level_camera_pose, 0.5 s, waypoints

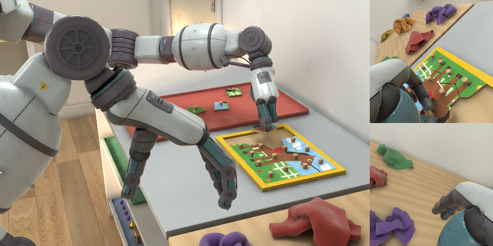R -30 391 636, 0 100 0, 99 0 -12, 119, tips 21 -14 152, 30 130 154, 6 130 155. L 207 606 1305, 11 99 -6, -12 8 99, 0, tips 25 -43 133, 28 -70 135, 9 -56 78. Base. Camera 654, -2 41 91, 100 4 0
R493598409500600500599500488119t500500500i500500500m500500500 L552651576511599494488508599000t500500500i500500500m500500500 B500500500

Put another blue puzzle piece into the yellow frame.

L556656569511599494512504599000t502492497i501508496
